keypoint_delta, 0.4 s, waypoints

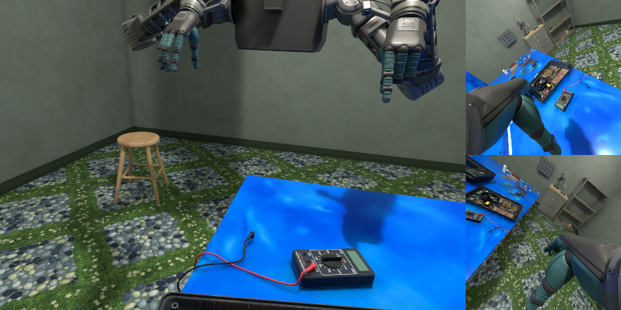R -127 57 804, 0 100 0, -40 0 -91, 96, tips 15 -12 123, 21 106 124, 4 106 125, -13 107 122. L 300 75 570, 0 100 0, 40 0 91, 72, tips 15 12 123, 15 -106 124, 6 -44 74, -10 -40 66. Base. Camera 380, 1 36 93, 100 -4 0

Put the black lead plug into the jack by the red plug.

R499500500 L499500500499500496503500504t500500500i500500500m500500500r500500500 B504474372
